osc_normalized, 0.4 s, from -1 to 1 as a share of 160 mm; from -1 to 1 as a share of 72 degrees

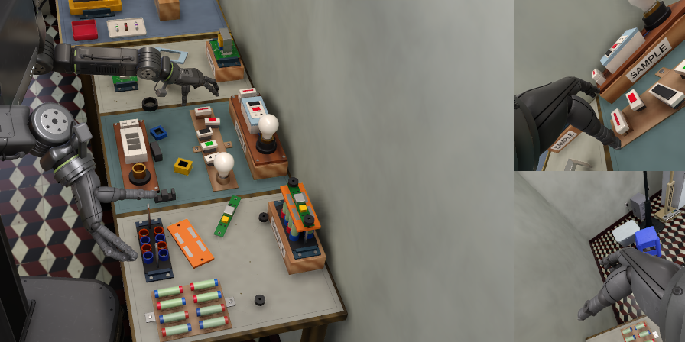R 425 -429 529, 92 0 -39, -19 -88 -44, 81, tips 13 -10 103, 18 89 104, 3 90 105, -11 90 102, -24 88 86. L 455 431 80, 25 15 -95, -92 -25 -29, 81, tips 13 11 103, 20 -89 104, 5 -89 105, -9 -33 56, -18 -33 51. Base. Camera 565 -1099 1339, 3 70 -71, 100 2 6

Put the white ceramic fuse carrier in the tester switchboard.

[0.000, 0.000, 0.000, 0.000, 0.000, 0.000, -1.00, 0.000, 0.000, 0.000, 0.000, 0.000, 0.000, 0.000, 0.000, 0.000, 0.000, 0.000, 0.000, 0.000, 0.000, 0.000, 0.030, 0.013, -0.103, -0.049, 0.080, 0.000, -0.68, 0.000, -0.069, 0.006, 0.000, 0.050, 0.006, 0.003, 0.078, 0.000, 0.000, 0.000, 0.000, 0.000, 0.000, 0.000, 0.000, 0.000, 0.000]
